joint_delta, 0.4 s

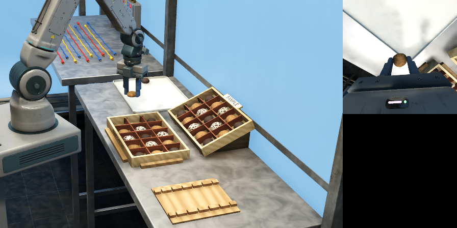R joints 9 22 11 122 -6 36 -18, 477 1 931, 1 0 -100, 41 -91 0, 39. Torso joints 523. Base. Camera -678 -1529 1706, 61 68 -41, 76 -65 4

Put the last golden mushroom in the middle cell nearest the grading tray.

R614456483575511471371498 B500500500
